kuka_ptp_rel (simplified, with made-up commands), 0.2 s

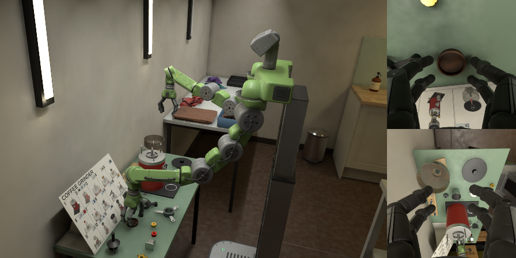R joints 20 48 46 13 133 142 -74, 639 -366 1057, -1 14 -99, -100 -1 0, 59, tips 18 -38 147, 18 37 147, -18 38 147, -18 -38 147. L joints 19 22 10 59 148 107 28, 564 350 758, 7 -2 -100, 17 99 0, 59, tips 18 38 146, 18 -37 147, -18 -37 147, -18 37 147. Torso joints 731. Base. Camera 5 1536 1811, 21 -89 -40, -96 -26 7

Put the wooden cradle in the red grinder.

R: PTP_REL {A1 0.02, A2 -0.09, A3 0.14, A4 -0.01, A5 -0.03, A6 0.05, A7 -0.05}
R: GRIP(59.7)
L: PTP_REL {A1 -0.03, A2 1.19, A3 -1.85, A4 -2.11, A5 1.78, A6 -3.81, A7 1.71}
L: GRIP(51.0)
L: SET_thumb({thumb_x 0.0, thumb_y -2.5, thumb_z -1.1})
L: SET_index({index_x 0.0, index_y 3.8, index_z -0.5})
L: SET_middle({middle_x 0.0, middle_y 3.8, middle_z -0.5})
L: SET_ring({ring_x 0.0, ring_y -3.8, ring_z -0.5})
